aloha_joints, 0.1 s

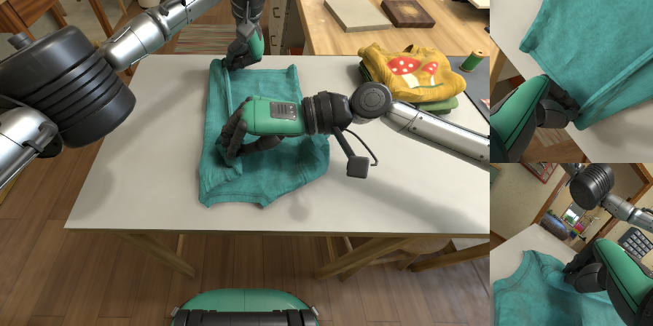R joints 60 54 -64 120 117 -36 -55, 399 21 897, 2 56 -83, 3 83 56, 0, tips 14 41 124, 22 49 125, 4 50 126, -12 47 122, -28 49 109. L joints 92 -2 -68 41 53 -86 -53, 672 39 894, 27 66 -71, -15 75 64, 0, tips 14 -44 124, 22 -53 126, 3 -48 126, -13 -47 122, -28 -49 109. Torso joints 194. Base. Head 0 46. Camera 158 0 1227, 55 0 -84, 0 -100 0
[1.600, -0.043, -1.192, 0.722, 0.917, -1.508, -0.923, 0.00, 0.014, -0.044, 0.124, 0.022, -0.053, 0.126, 0.003, -0.048, 0.126, -0.013, -0.047, 0.122, -0.028, -0.049, 0.109, 1.039, 0.950, -1.111, 2.091, 2.043, -0.634, -0.962, 0.00, 0.014, 0.041, 0.124, 0.022, 0.049, 0.125, 0.004, 0.050, 0.126, -0.012, 0.047, 0.122, -0.028, 0.049, 0.109, 0.194, 0.000, 0.000, 0.000, -0.001, 0.801]

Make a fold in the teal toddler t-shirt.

[1.602, -0.057, -1.193, 0.703, 0.916, -1.502, -0.926, 0.00, 0.021, -0.084, 0.098, 0.018, -0.027, 0.113, 0.006, -0.035, 0.118, -0.013, -0.047, 0.122, -0.028, -0.049, 0.109, 1.036, 0.952, -1.110, 2.092, 2.045, -0.634, -0.964, 0.00, 0.021, 0.082, 0.099, 0.018, 0.024, 0.112, 0.005, 0.035, 0.118, -0.012, 0.047, 0.122, -0.028, 0.049, 0.109, 0.194, 0.000, 0.000, 0.000, -0.001, 0.801]
